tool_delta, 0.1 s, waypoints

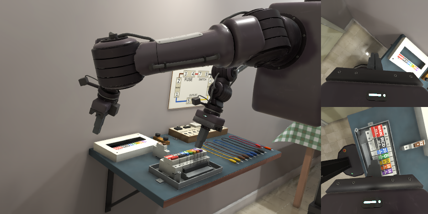R 181 343 963, -26 95 -16, -54 0 84, 0. L -178 303 889, -24 96 17, 21 -12 97, 0. Base. Camera 458, 3 22 97, 99 -12 0

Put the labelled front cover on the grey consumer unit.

R501556498492500525500 L511559519497500532499 B500500500
